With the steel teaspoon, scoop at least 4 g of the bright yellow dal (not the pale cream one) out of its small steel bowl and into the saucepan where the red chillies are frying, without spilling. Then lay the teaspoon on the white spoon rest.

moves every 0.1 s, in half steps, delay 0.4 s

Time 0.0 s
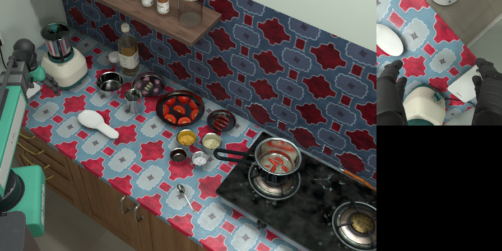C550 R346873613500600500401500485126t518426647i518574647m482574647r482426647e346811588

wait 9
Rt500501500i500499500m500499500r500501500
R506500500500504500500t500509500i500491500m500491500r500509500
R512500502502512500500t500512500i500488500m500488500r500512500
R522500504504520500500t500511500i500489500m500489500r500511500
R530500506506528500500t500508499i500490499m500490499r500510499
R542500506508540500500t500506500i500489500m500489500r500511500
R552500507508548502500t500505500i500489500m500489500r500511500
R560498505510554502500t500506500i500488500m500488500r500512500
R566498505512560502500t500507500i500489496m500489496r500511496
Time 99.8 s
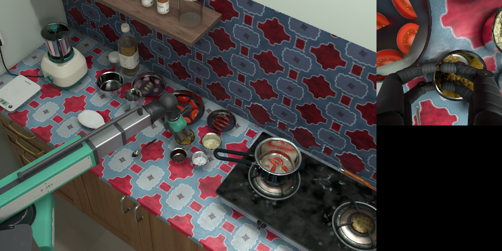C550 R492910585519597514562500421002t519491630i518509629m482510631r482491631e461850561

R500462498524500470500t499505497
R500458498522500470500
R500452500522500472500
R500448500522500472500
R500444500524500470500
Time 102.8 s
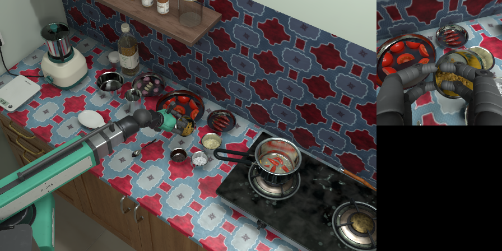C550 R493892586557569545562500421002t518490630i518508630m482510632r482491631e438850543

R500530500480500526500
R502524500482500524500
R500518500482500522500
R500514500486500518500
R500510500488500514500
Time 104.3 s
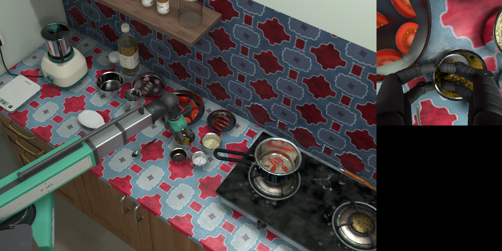C550 R492911585516598512562500421005t518488631i518509630m482511631r482490631e463850562

Rt501500500
hold
Rt500501500
hold
hold
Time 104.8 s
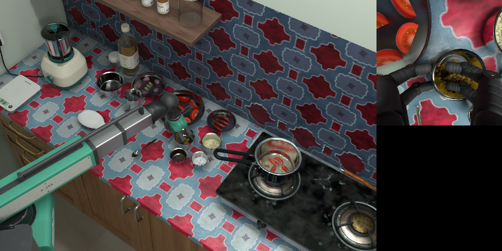C550 R492911585516598512562500421022t518480631i518518631m482519631r482481631e462850562

hold
R500498502502500498500
R498496504504498494500
R498494504508498490500
R498488502514500484500
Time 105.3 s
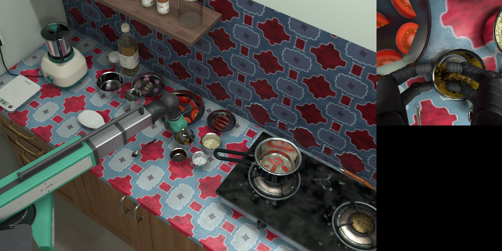C550 R492911585516598512562500421021t518481631i518519631m482519630r482481630e462850562

R498482502518500478500
R498474500520500474500
R500468500522500472500
R492464498522500474500
R478468494518498478500
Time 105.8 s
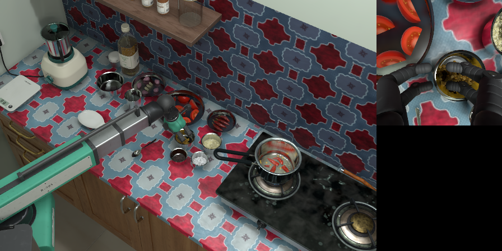C550 R492909586523595519562500422021t518481631i518519631m482519630r482481630e458850559

R456482488510496488500
R440500485502496498500
R432518483490496510500
R430532481480494522500i500499500
R440536485474494530500t500503499i500496498m500496499r500504499
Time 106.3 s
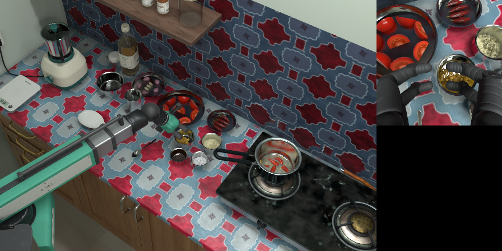C550 R490900586545582536563500422021t518481631i518519631m482519630r482481630e443850549

R454536488470494534500t500502500i500498500m500498500r500502500
R464534490468494536500t500503499i500495498m500496498r500505498
R466526490466496536500t500499500i500500501m500500501r500500501
R470516490468496534500t500500501i500501501
R476506492472496530500t500499501i500502501
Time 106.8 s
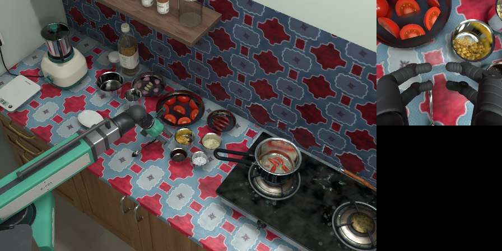C550 R472906581532590528566500425020t518482630i518518631m482518630r482481630e433850547

R482502494480498522500
R488500498488498514500
R494498498
R500500500498500502500
hold
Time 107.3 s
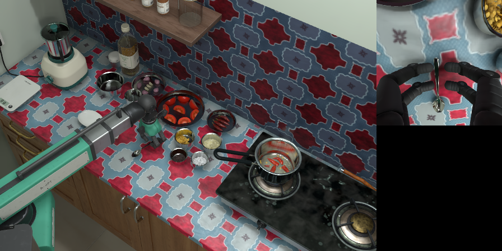C550 R462912578501600501570500428017t518483631i518516631m482517631r482483631e443850560

hold
hold
R500508500e500508500
R500520500e500520500
R500526500e500526500
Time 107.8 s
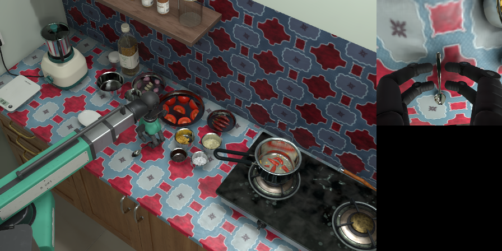C550 R460912577495600495570500429018t518483631i518517631m482517631r482483631e445850563

R500520500e500520500
hold
hold
Ri500501501
hold
